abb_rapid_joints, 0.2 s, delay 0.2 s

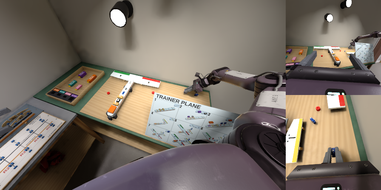R joints 84 74 -119 56 -34 48 -139, 503 -556 66, 39 46 -80, 76 -65 0, 11. L joints -32 67 44 93 -61 61 -137, 448 396 328, 48 -88 -7, -87 -48 10, 110. Torso joints 753. Base. Head -20 50. Camera 126 -28 659, 60 -22 -77, -35 -94 0
T_ROB_R: MoveAbsJ [83.6,73.9,-118.6,55.7,-34.5,48.2,-138.7], vmax, fine, tool0;
T_ROB_R: g_MoveTo 11.3;
T_ROB_L: MoveAbsJ [-31.9,66.5,43.8,92.8,-60.6,60.5,-136.6], vmax, fine, tool0;
T_ROB_L: g_MoveTo 110.0;
Set_torso [753.2];
Set_base [0.0,0.0,0.0];
Set_head [-20.4,50.4];

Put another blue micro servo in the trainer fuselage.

T_ROB_R: MoveAbsJ [83.0,80.8,-108.9,81.5,-31.2,20.6,-115.3], vmax, fine, tool0;
T_ROB_R: g_MoveTo 0.3;
T_ROB_L: MoveAbsJ [-31.8,66.6,43.6,92.8,-60.5,60.5,-136.5], vmax, fine, tool0;
Set_base [0.1,0.1,0.0];
